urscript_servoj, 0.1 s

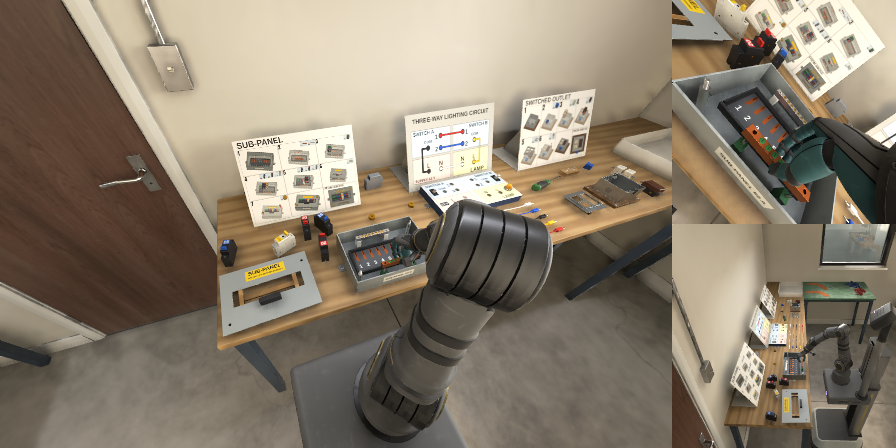R joints 49 6 5 134 52 28 -93, 349 -182 73, -11 -1 -99, 99 7 -11, 7, tips 13 31 104, 18 51 105, 3 50 105. Torso joints 560. Base. Camera 14 133 682, 64 -22 -74, -32 -95 0
servoj([0.8509, 0.1057, 0.0817, 2.3396, 0.9099, 0.4900, -1.6152])
rq_move(234)
set_thumb([0.013, 0.031, 0.104])
set_index([0.018, 0.051, 0.105])
set_middle([0.003, 0.050, 0.105])
set_torso([0.560])
set_base([0.000, 0.000, 0.0000])

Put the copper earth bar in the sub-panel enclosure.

servoj([0.8656, 0.1037, 0.0843, 2.3581, 0.9715, 0.4773, -1.6824])
rq_move(255)
set_thumb([0.015, 0.050, 0.096])
set_index([0.017, 0.040, 0.101])
set_middle([0.004, 0.042, 0.102])
